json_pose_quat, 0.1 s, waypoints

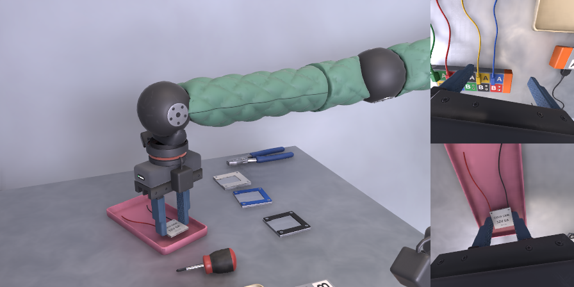R 1081 -63 926, 0 0 -100, -83 -56 0, 39. L 843 368 993, 0 0 -100, 0 -100 0, 110. Camera 1118 649 1341, -15 -92 -35, -99 17 -2
{"right": {"position": [1.081, -0.063, 0.926], "rotation": [0.002, 0.883, -0.470, 0.000], "gripper": 0.039}, "left": {"position": [0.843, 0.368, 0.993], "rotation": [0.000, -1.000, 0.000, 0.001], "gripper": 0.110}}

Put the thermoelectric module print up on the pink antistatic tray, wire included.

{"right": {"position": [1.083, -0.063, 0.920], "rotation": [0.001, 0.883, -0.469, 0.001], "gripper": 0.030}, "left": {"rotation": [0.001, -1.000, 0.000, 0.001]}}
